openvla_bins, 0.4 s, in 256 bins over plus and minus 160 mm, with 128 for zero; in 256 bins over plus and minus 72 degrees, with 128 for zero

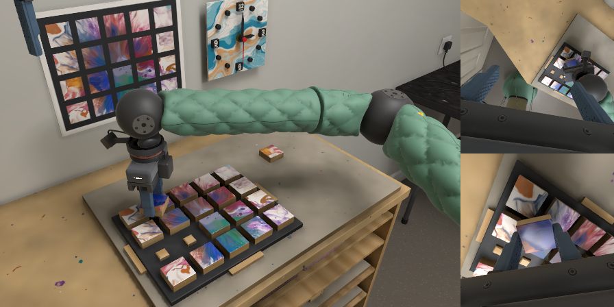R -160 101 794, -1 82 57, 15 -56 82, 47. L -316 -126 503, -1 83 56, 58 -45 68, 110. Camera 611, 1 -83 -56

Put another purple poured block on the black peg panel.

175 152 100 128 177 161 95 129 128 128 128 128 128 255
